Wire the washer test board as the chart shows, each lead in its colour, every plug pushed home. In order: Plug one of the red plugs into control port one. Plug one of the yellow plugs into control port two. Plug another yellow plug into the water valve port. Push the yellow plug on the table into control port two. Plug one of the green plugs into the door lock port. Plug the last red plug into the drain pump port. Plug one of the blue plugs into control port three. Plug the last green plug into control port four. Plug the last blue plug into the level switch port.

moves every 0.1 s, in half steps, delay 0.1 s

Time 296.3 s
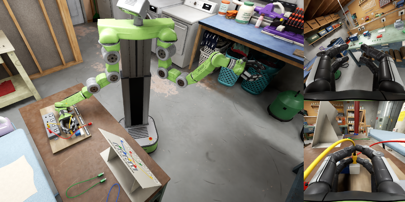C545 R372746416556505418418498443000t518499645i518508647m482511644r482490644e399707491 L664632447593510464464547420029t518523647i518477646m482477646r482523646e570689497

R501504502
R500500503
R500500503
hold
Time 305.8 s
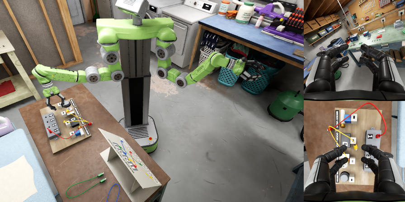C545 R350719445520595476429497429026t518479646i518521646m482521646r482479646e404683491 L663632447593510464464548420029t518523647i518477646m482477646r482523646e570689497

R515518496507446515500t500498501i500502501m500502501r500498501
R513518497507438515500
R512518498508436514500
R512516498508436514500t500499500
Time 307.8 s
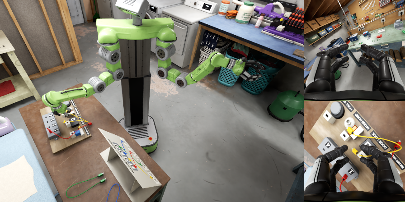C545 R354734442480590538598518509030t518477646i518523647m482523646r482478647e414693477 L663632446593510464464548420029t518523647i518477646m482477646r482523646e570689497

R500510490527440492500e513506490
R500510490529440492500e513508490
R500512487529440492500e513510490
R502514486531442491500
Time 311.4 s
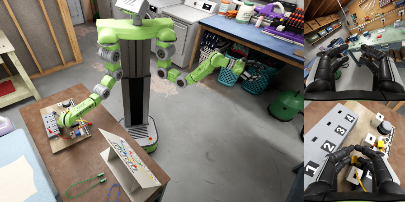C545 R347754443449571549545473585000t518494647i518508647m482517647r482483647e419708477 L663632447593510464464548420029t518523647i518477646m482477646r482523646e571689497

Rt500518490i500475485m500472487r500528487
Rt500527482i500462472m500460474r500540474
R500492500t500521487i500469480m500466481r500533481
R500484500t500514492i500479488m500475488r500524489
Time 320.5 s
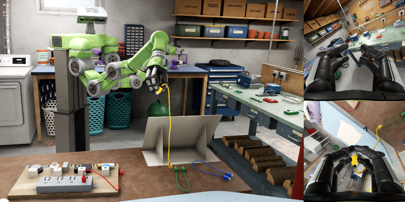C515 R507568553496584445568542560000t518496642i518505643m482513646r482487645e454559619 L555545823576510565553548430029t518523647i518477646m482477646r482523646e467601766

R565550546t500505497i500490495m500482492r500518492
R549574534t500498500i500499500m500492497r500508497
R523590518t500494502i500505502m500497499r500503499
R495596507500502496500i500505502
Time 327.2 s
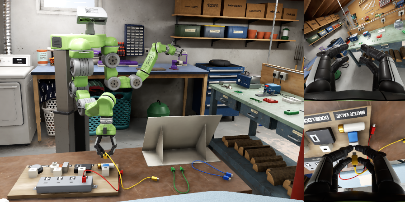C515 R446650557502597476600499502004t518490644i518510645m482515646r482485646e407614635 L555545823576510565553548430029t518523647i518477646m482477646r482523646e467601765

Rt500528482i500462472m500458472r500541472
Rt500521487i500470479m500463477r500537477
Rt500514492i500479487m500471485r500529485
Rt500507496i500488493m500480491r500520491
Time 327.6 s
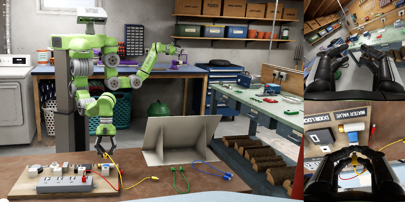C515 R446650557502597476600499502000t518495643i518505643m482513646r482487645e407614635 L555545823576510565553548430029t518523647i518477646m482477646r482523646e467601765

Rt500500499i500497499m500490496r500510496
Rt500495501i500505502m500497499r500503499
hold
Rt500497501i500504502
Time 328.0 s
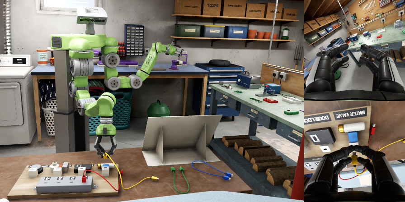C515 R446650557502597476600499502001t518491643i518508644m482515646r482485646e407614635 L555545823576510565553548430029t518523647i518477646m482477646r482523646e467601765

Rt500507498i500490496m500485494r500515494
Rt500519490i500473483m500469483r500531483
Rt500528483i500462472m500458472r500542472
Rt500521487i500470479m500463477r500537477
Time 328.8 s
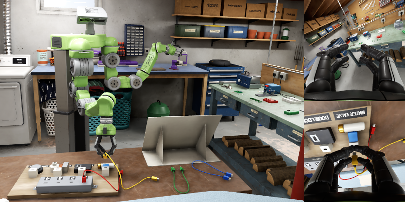C515 R446650557502597476600499502000t518495643i518506643m482514646r482487646e407614635 L555545823576510565553548430029t518523647i518477646m482477646r482523646e467601765

Ri500505502r500503499
Rt500497501
Rt500510495i500485492m500480491r500520491
Rt500523487i500469479m500465479r500535479
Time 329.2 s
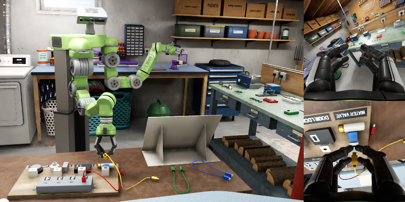C515 R446650557502597476600499502003t518491644i518510645m482515646r482485646e407614635 L555545823576510565553548430029t518523647i518477646m482477646r482523646e467601765

Rt500527483i500463472m500458472r500542472
Rt500519489i500473482m500466480r500534480
Rt500512494i500481490m500474487r500526487
Rt500505497i500490496m500483493r500517493
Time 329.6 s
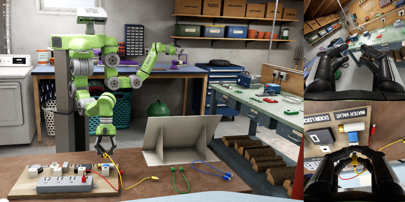C515 R446650557502597476600499502000t518495643i518506643m482514646r482487646e407614635 L555545823576510565553548430029t518523647i518477646m482477646r482523646e467601765

Rt500498501i500500501m500493498r500507498
Rt500495501i500505502m500497499r500503499
hold
Ri500503501
Rt500511495i500485492m500480491r500520491
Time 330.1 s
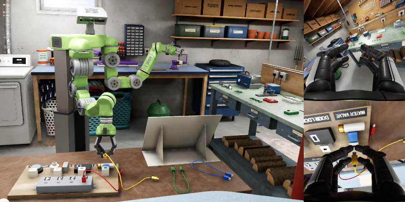C515 R446650557502597476600499502003t518490644i518510645m482515646r482485646e407614635 L555545823576510565553548430029t518523647i518477646m482477646r482523646e467601765

Rt500523488i500469480m500465480r500535480
Rt500527484i500464473m500458472r500541472
Rt500519489i500473482m500465479r500534479
Rt500511493i500481489m500474486r500526486
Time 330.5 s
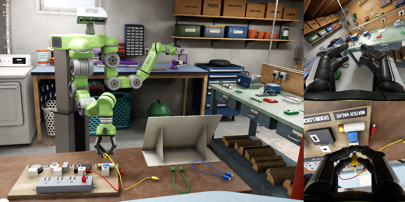C515 R446650557502597476600499502000t518495642i518506643m482514646r482487646e407614635 L555545823576510565553548430029t518523647i518477646m482477646r482523646e467601765

Rt500504497i500490495m500483492r500517492
Rt500498500i500500501m500493497r500507497
Rt500495502i500505502m500497499r500503499
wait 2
Rt500511495i500485492m500480491r500520491
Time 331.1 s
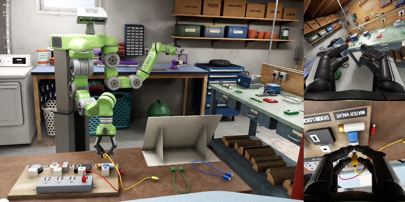C515 R446650557502597476600499502003t518491644i518509645m482515646r482486646e407614635 L555545823576510565553548430029t518523647i518477646m482477646r482523646e467601765

Rt500523487i500469480m500465480r500534480
Rt500527483i500463473m500458472r500541472
Rt500519488i500473482m500465479r500534479
Rt500512493i500481490m500474487r500526487
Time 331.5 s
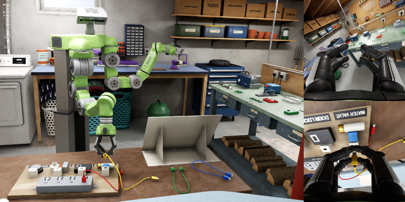C515 R446650557502597476600499502000t518495643i518505643m482514646r482487646e407614635 L555545823576510565553548430029t518523647i518477646m482477646r482523646e467601765

Rt500505497i500491496m500483493r500517493
Rt500498501i500500501m500493498r500507498
Rt500495501i500505502m500497499r500503499
Rt500496501i500505502
hold
Rt500511495i500485493m500480491r500520491
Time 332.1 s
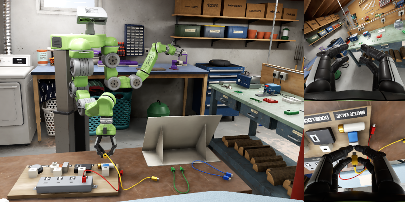C515 R446650557502597476600499502004t518490644i518510645m482515646r482485646e407614635 L555545823576510565553548430029t518523647i518477646m482477646r482523646e467601765

Rt500523488i500469480m500465480r500535480
Rt500528483i500463472m500458471r500541472
Rt500519489i500473482m500465479r500534480
Rt500512493i500481489m500474486r500526487
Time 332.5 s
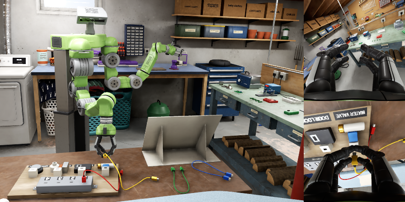C515 R446650557502597476600499502000t518495643i518505643m482513646r482487646e407614635 L555545823576510565553548430029t518523647i518477646m482477646r482523646e467601765

Rt500505497i500490495m500483493r500517493
Rt500498500i500500501m500493497r500507497
Rt500495502i500505502m500497499r500503499
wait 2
R498486499t500511495i500485492m500480491r500520491
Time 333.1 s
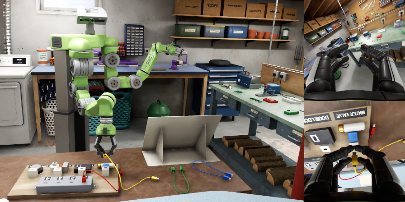C515 R446650557502597476600499502003t518491644i518509645m482515646r482485646e407614635 L555545823576510565553548430029t518523647i518477646m482477646r482523646e467601765

R498470499t500523487i500469480m500465480r500535480
R497456501t500527483i500463473m500458472r500541472
R497450501t500519488i500473482m500465479r500534479
R498458499t500512493i500481490m500474487r500526487e507486490
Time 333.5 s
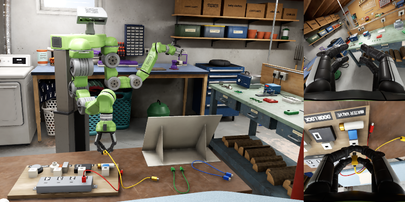C515 R446642557502597476600498502000t518495643i518505643m482513646r482487645e407610633 L555545823576510565553548430029t518523647i518477646m482477646r482523646e467601765

R498470499t500505497i500491496m500483493r500517493e507494490
R498482499t500498501i500500501m500493498r500507498e505498493
Rt500495501i500505502m500497499r500503499e502498496
Ri500505502
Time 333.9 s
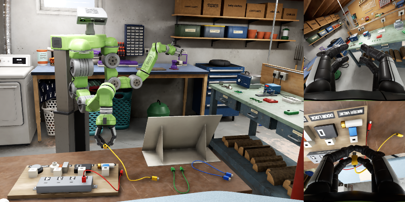C515 R446638557502597476600498502000t518493644i518506644m482514646r482486646e408610632 L555545823576510565553548430029t518523647i518477646m482477646r482523646e467601766

hold
Rt500511495i500485492m500480491r500520491
R497496501t500523487i500469479m500465479r500535479e501500498 L497496501e498496499
R499486502t500528483i500463472m500458471r500541471e501488498 L497486501e498486499
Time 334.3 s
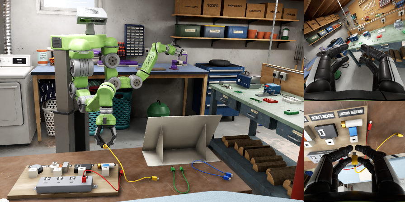C515 R446638557502597476600499502000t518494642i518505643m482514646r482487646e408610632 L555545823576510565553548430029t518523647i518477646m482477646r482523646e467601765

R500470500t500520488i500472481m500464478r500536478e501472498 L498470499e502472501
R498456499t500513492i500480488m500472485r500527485e502460496 L496454498e506460502
R496454500t500506497i500489495m500481492r500518492e501458498 L496454500e504458502
R496458500t500499500i500498500m500490497r500509497e500460500 L497458501e500460500
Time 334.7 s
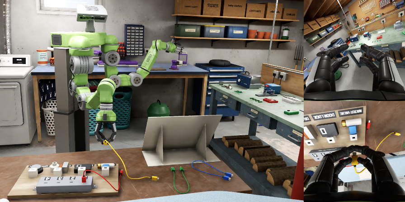C515 R446629557502597476600498502000t518495642i518505643m482514646r482487645e408602632 L555536823576510565553548430029t518523647i518477646m482477646r482523646e468593766

R497460501t500495502i500505503m500497499r500503500e501460498 L497458501e500458500
R500460500e501460498 L497458501e500460500
R500462500e501460498 L497462501e498462499
R498472499t500510496i500487493m500481492r500518492e499468502 L498474499e494470498
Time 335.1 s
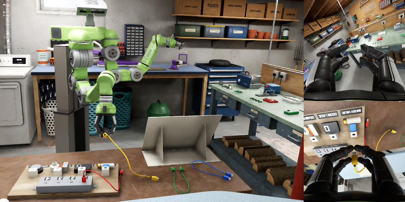C515 R446622557502597476600498502003t518491644i518509645m482515646r482485647e409593632 L555529824576510565553548430029t518523647i518477646m482477646r482523646e467584766

Rt500522488i500470481m500466481r500533481 L496488498
Rt500528482i500463471m500458471r500541471
R497500501t500521487i500470479m500463477r500537477 L497498501
Rt500514492i500479487m500472485r500529485
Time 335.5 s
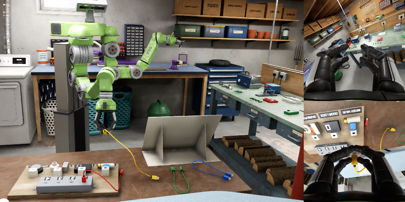C515 R446620557502597476600499502000t518496643i518505643m482513645r482487645e408591632 L555527823576510565553548430029t518523647i518477646m482477646r482523646e467583765

Rt500507496i500488493m500480491r500520491
Rt500500499i500497499m500490496r500510496
Rt500495501i500505502m500497499r500503499
Rt500495501 B500499505
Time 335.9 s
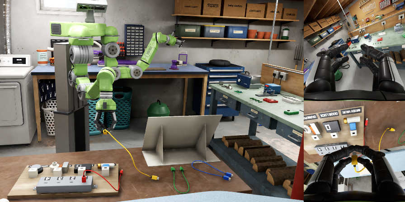C515 R446619557502597476600499502000t518494643i518506643m482514646r482486646e408591632 L555526823576510565553548430029t518523647i518477646m482477646r482523646e467583765

Rt500497501 B502497518
Rt500510495i500486492m500480491r500520491 B504495536
Rt500523488i500469480m500465480r500535480 B505493551
Rt500527484i500464473m500459472r500542472 B506492559
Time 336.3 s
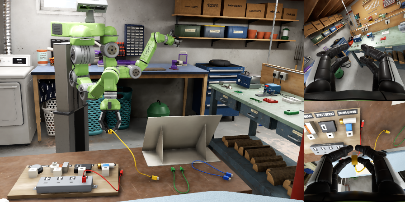C515 R457619560504597477600498510000t518494642i518506643m482514646r482486646e416591632 L546526834570510570558548434029t518523647i518477646m482477646r482523646e461583770

Rt500519489i500473482m500466479r500535479 B506492558
Rt500512494i500481490m500474487r500526487 B505493551
Rt500505498i500490496m500483493r500517493 B503495537
Rt500498501i500500501m500493498r500507498 B502497520
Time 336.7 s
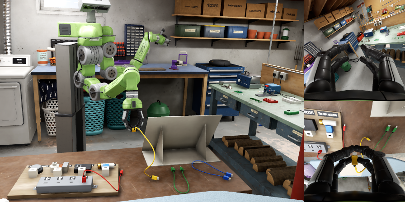C515 R482620569507597477597499526000t518495642i518506643m482513646r482487646e428591633 L525526854558510581568548445029t518523647i518477646m482477646r482523646e452583777

Rt500495501i500504502m500497499r500503499
Rt500495501i500504502
Rt500498500i500501501m500494498r500506498
Rt500513494i500482490m500477489r500523489
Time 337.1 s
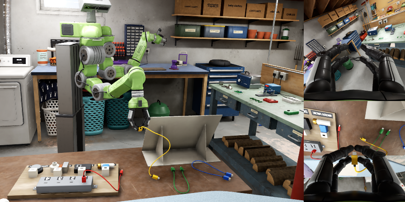C515 R484619570508597478596499528003t518490644i518509645m482515646r482485646e429591633 L522526856557510582569548446029t518523647i518477646m482477646r482523646e451583777

Rt500525486i500467477m500463477r500537477
Rt500525484i500466474m500459472r500541472
Rt500517490i500475484m500467481r500533481
Rt500510494i500484491m500476488r500524488
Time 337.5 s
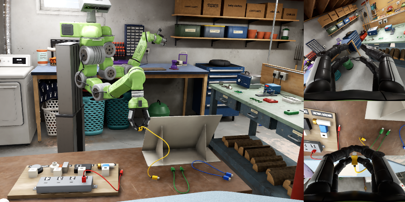C515 R485619570508597478596499528000t518496642i518505643m482513645r482487645e429591633 L522526856557510582569548446029t518523647i518477646m482477646r482523646e451583777

Rt500503498i500493497m500485494r500515494
Rt500496501i500503501m500495498r500505498
Rt500495502i500505503m500497499r500503499
Ri500505502
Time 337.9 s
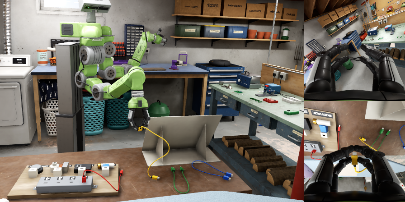C515 R485619570508597478596498528000t518493643i518507644m482514646r482486646e429591633 L522526856557510582569548446029t518523647i518477646m482477646r482523646e451583777

Rt500499501i500502501
Rt500513494i500482490m500478490r500522490
Rt500525486i500467477m500464478r500536478
Rt500527483i500464473m500459472r500541472
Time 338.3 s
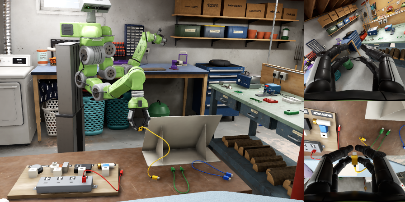C515 R485619570508597478596499528000t518494643i518505643m482514646r482486646e429591633 L522526856557510582569548446029t518523647i518477646m482477646r482523646e451583777

Rt500518489i500474483m500466480r500534480
Rt500511493i500482490m500475487r500525487
Rt500504497i500492496m500484493r500516493
R496506502503500500500t500497501i500501501m500494498r500506498
R494526508509500502500t500495502i500505503m500497500r500503500
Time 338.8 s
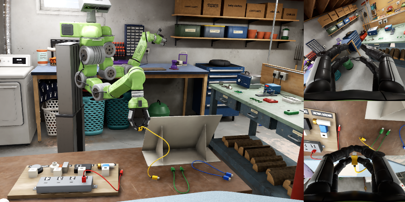C515 R484621571508597479596498528000t518493643i518506643m482514646r482486646e429591633 L522526856557510582569548446029t518523647i518477646m482477646r482523646e451583777

R490550513519502505500r500503499
R486570517534504509500t500499500i500502501m500494498r500506498
R486584522547504511500t500513493i500482490m500477489r500523489
R484592520556504513500t500525485i500467476m500462476r500537477
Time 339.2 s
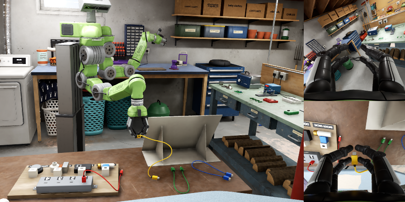C515 R482635575501600502597498525000t518493643i518507644m482514646r482486646e431590629 L522526856557510582569548446029t518523647i518477646m482477646r482523646e451583777

R484594520560504514500t500525484i500466474m500459473r500541473
R484596520562504515500t500517490i500475484m500467481r500533481
R484596520559504516500t500510495i500484491m500476488r500525488
R484594518551504512500t500503498i500493497m500485494r500515494
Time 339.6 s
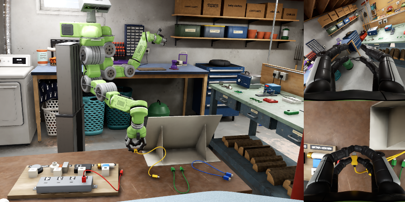C515 R479656581490588547598500522000t518495642i518505643m482513646r482487646e439587613 L522526856557510582569548446029t518523647i518477646m482477646r482523646e451583777

R486586514537504508500t500496501i500503501m500495498r500505498
R491566511520502503500t500495502i500505503m500497499r500503499
R493544505507502501500t500496502i500505502
R496520502t500506498i500492496m500486494r500515494
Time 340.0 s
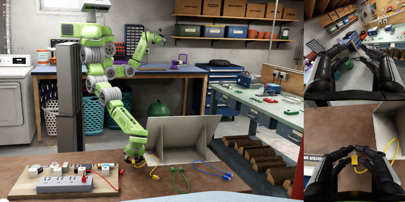C515 R477671584488576564598500519004t518490644i518510645m482515646r482485646e445591602 L522526855557510582569548446029t518523647i518477646m482477646r482523646e451583777

R499506502t500519490i500474484m500470484r500531484
Rt500528482i500463472m500459472r500542471
Rt500521487i500471480m500463477r500537477
Rt500514492i500479488m500471485r500529485
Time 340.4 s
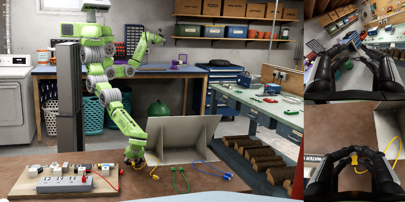C515 R477671584488577563598500519000t518495642i518505643m482513645r482487646e445591602 L522526856557510582569548446029t518523647i518477646m482477646r482523646e451583777

Rt500507496i500488494m500480491r500520491
Rt500500499i500498499m500490496r500510496
R499506502t500495502i500505503m500497499r500503499
R499512502t500495502
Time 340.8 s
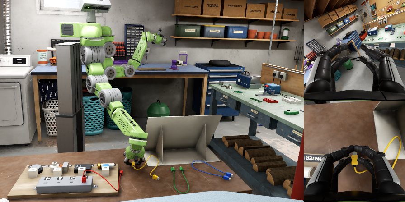C515 R477672584488577563598500519000t518493643i518506643m482514646r482486646e445592602 L522526856557510582569548446029t518523647i518477646m482477646r482523646e451583777

R499512502500498500500
R497510500t500504498i500494497m500489496r500511495
Rt500501499i500498498m500493497r500507497
Rt500492502i500508501m500501500r500499500
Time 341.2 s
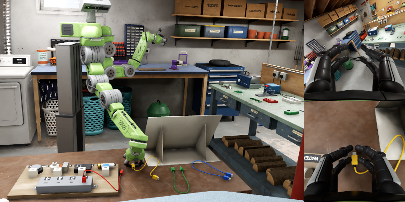C515 R477674584487577563598500520000t518492643i518506644m482515646r482486646e445593601 L522526856557510582569548446029t518523647i518477646m482477646r482523646e451583777

Rt500483503i500518503m500507501r500493501
Rm500508501r500492501
Rt500492501m500508501r500492501
R499498502m500507500r500492500
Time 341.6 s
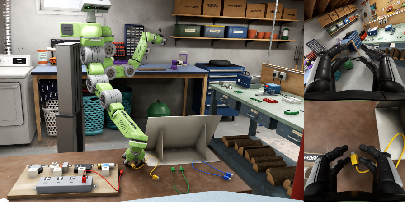C515 R477674583487577563598500520031t518476646i518523647m482521647r482480646e445593601 L522526856557510582569548446029t518523647i518477646m482477646r482523646e451583777

R499490502e494518511 Le498500499
R499480502m500502500
R496470502m500499500r500501500
R497462500m500498500
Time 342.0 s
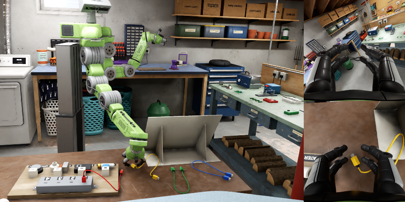C515 R477670584487577562598500520032t518476646i518524647m482525647r482474646e444594603 L522526855556510582569548446029t518523647i518477646m482477646r482523646e451582777

R498462503t500501500i500499500
R499464502r500502500
R497472500r500501500
R497478500e500492500 Le498500499
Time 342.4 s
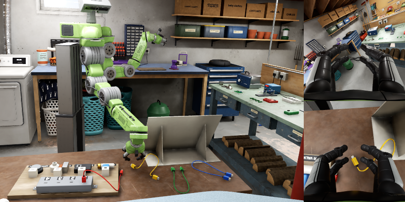C515 R477663584487577562598500520031t518477646i518523647m482523646r482477646e443589604 L522526856557510582569548446029t518523647i518477646m482477646r482523646e451582777

hold
hold
R499498502
hold
R496498499499500502500
